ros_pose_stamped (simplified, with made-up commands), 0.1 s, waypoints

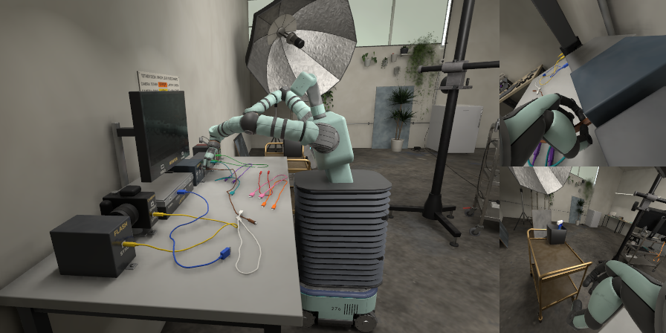R 440 -410 143, 28 -41 -87, -82 -57 0, 16, tips 14 20 91, 14 59 92, 6 37 62. L 658 115 48, 23 3 -97, 11 -99 0, 0, tips 13 -34 90, 18 -52 91, 5 -38 53. Base. Camera 293 1363 423, 11 -96 -27, -99 -11 -2
right_pose: {position: {x: 0.4404, y: -0.4105, z: 0.1428}, orientation: {x: 0.856, y: -0.448, z: 0.229, w: 0.120}}
right_gripper: {position: 0.0156}
right_thumb: {thumb_x: 0.0136, thumb_y: 0.0198, thumb_z: 0.0907}
right_index: {index_x: 0.0140, index_y: 0.0589, index_z: 0.0915}
right_middle: {middle_x: 0.0055, middle_y: 0.0370, middle_z: 0.0622}
left_pose: {position: {x: 0.6580, y: 0.1146, z: 0.0481}, orientation: {x: -0.992, y: -0.055, z: -0.117, w: 0.007}}
left_gripper: {position: 0.0000}
left_thumb: {thumb_x: 0.0135, thumb_y: -0.0344, thumb_z: 0.0899}
left_index: {index_x: 0.0178, index_y: -0.0519, index_z: 0.0913}
left_middle: {middle_x: 0.0052, middle_y: -0.0381, middle_z: 0.0527}
base: {forward: 0.0000, left: 0.0000, turn_left: 0.000}

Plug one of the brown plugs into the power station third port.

right_pose: {position: {x: 0.4416, y: -0.4093, z: 0.1428}, orientation: {x: 0.858, y: -0.444, z: 0.230, w: 0.121}}
right_gripper: {position: 0.0161}
right_thumb: {thumb_x: 0.0137, thumb_y: 0.0188, thumb_z: 0.0904}
right_index: {index_x: 0.0139, index_y: 0.0587, index_z: 0.0914}
right_middle: {middle_x: 0.0056, middle_y: 0.0370, middle_z: 0.0623}
left_pose: {position: {x: 0.6604, y: 0.1148, z: 0.0481}, orientation: {x: -0.991, y: -0.057, z: -0.121, w: 0.007}}
left_gripper: {position: 0.0007}
left_thumb: {thumb_x: 0.0175, thumb_y: -0.0524, thumb_z: 0.0769}
left_index: {index_x: 0.0188, index_y: -0.0339, index_z: 0.0783}
left_middle: {middle_x: 0.0052, middle_y: -0.0374, middle_z: 0.0526}
base: {forward: 0.0007, left: -0.0009, turn_left: 0.000}
